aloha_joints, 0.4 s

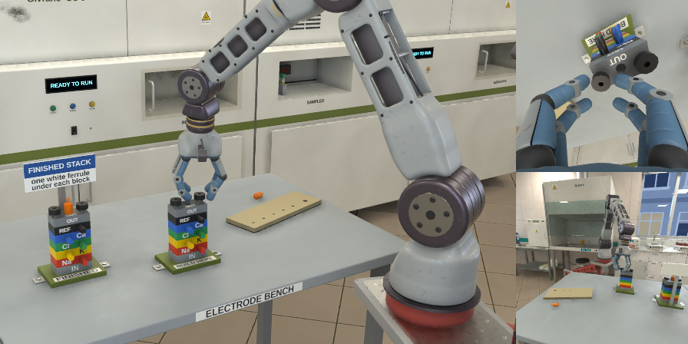R joints 45 25 107 -8 43 -35, 649 -404 157, -1 -14 -99, 100 -8 1, 31, tips 19 -23 147, 18 24 147, -18 23 147, -18 -23 146. Torso joints 398. Base. Camera 900 1036 699, -24 -91 -32, -97 25 3
[0.793, 0.428, 1.874, -0.146, 0.751, -0.610, 0.24, 0.019, -0.023, 0.147, 0.018, 0.024, 0.147, -0.018, 0.023, 0.147, -0.018, -0.023, 0.146, 0.398, 0.000, 0.000, 0.000]

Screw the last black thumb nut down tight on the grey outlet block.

[0.818, 0.418, 1.888, 0.015, 0.698, -1.612, 0.24, 0.019, -0.023, 0.147, 0.018, 0.023, 0.147, -0.018, 0.023, 0.147, -0.018, -0.023, 0.147, 0.398, 0.000, 0.000, 0.000]
